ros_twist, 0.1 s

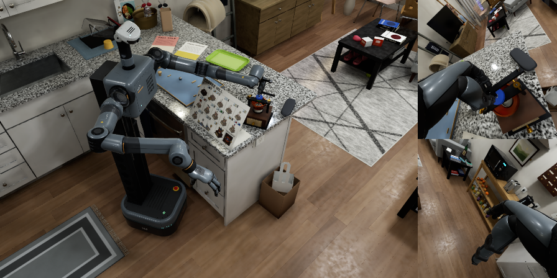R 628 -446 314, 0 0 -100, 100 7 0, 96, tips 16 -13 122, 29 106 123, 6 107 124, -18 107 121. L 695 409 234, -3 -4 -100, -7 -100 5, 20, tips 17 -28 124, 25 -65 124, 6 -64 124, -14 -43 56. Base. Camera 948 -1251 1494, -24 66 -71, 95 32 -2

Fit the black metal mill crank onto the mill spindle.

right_twist: {linear: {x: 0.000, y: 0.000, z: 0.000}, angular: {x: 0.00, y: 0.00, z: 0.00}}
right_gripper: {position: 0.096}
right_thumb: {thumb_x: 0.000, thumb_y: 0.000, thumb_z: 0.000}
right_index: {index_x: 0.000, index_y: 0.000, index_z: 0.000}
right_middle: {middle_x: 0.000, middle_y: 0.000, middle_z: 0.000}
right_ring: {ring_x: 0.000, ring_y: 0.000, ring_z: 0.000}
left_twist: {linear: {x: -0.004, y: 0.005, z: -0.043}, angular: {x: 0.00, y: 0.00, z: 0.00}}
left_gripper: {position: 0.005}
left_thumb: {thumb_x: 0.000, thumb_y: 0.000, thumb_z: 0.000}
left_index: {index_x: 0.000, index_y: 0.000, index_z: 0.000}
left_middle: {middle_x: 0.000, middle_y: 0.000, middle_z: 0.000}
left_ring: {ring_x: 0.000, ring_y: 0.000, ring_z: 0.000}
cmd_vel: {linear: {x: 0.000, y: 0.000}, angular: {z: 0.00}}
